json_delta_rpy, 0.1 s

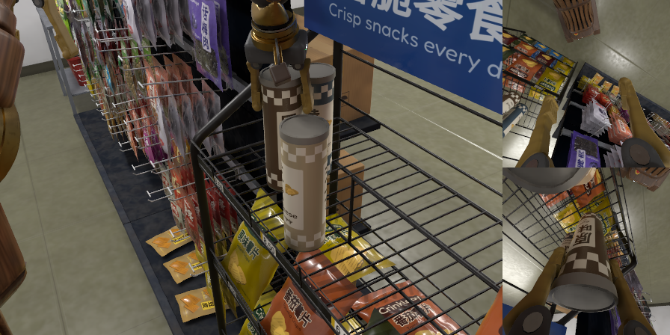R 497 -404 190, 26 1 -97, -6 100 0, 67. L 430 -10 284, 0 1 -100, 0 100 1, 100. Camera -195 -597 533, 79 29 -55, 31 -95 -7

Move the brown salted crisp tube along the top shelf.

{"right": {"position": {"x": 12.0, "y": 18.9, "z": 0.0}, "rotation": {"roll": -0.1, "pitch": 0.0, "yaw": 2.3}, "grip": 0.65}}
